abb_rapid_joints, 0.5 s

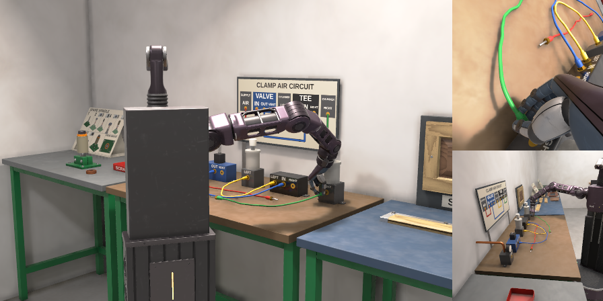R joints 29 105 -77 62 -25 54 68, 212 -655 48, -11 -32 -94, 73 62 -29, 7, tips 16 29 104, 20 48 106, 5 48 106, -8 35 47, -18 34 43. Torso joints 686. Base. Camera -1638 252 549, 95 -27 -16, -27 -96 0
MoveAbsJ [29.4,105.3,-77.4,61.8,-25.4,54.3,67.9], vmax, fine, tool0;
g_MoveTo 6.5;
Set_thumb [15.7,29.0,104.1];
Set_index [20.0,47.9,105.8];
Set_middle [5.2,48.5,105.5];
Set_ring [-8.3,34.8,47.4];
Set_little [-18.0,34.4,43.2];
Set_torso [686.3];
Set_base [0.0,0.0,0.0];

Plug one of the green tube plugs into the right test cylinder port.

MoveAbsJ [48.8,114.7,-97.3,81.7,-14.5,28.2,42.0], vmax, fine, tool0;
g_MoveTo 0.0;
Set_thumb [15.2,52.5,93.7];
Set_index [17.1,33.9,100.0];
Set_middle [4.4,37.1,99.5];
Set_ring [-8.2,34.7,47.3];
Set_little [-17.6,35.1,43.0];
Set_base [-0.1,0.1,0.0];
